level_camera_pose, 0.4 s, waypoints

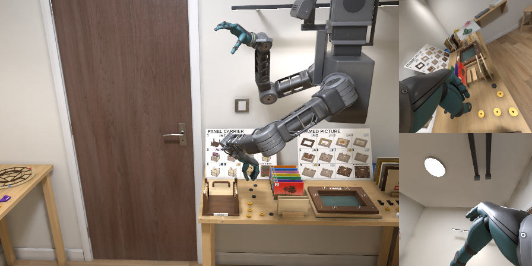R 113 158 1579, -70 34 -63, -48 -88 5, 96, tips 15 -12 123, 21 106 124, 4 106 125, -13 107 122. L 227 826 1560, -2 100 0, -98 -2 -22, 11, tips 15 -35 123, 21 -61 125, 4 -62 125, -12 -61 122. Base. Camera 992, -1 35 94, 100 3 0
R528539645430534437452412505096t500500500i500500500m500500500r500500500 L557706640498600500402498478011t500500500i500500500m500500500r500500500 B500500500

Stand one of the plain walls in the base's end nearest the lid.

R528540645 L568707637499600500414499449013t500503501i500499500m500501500
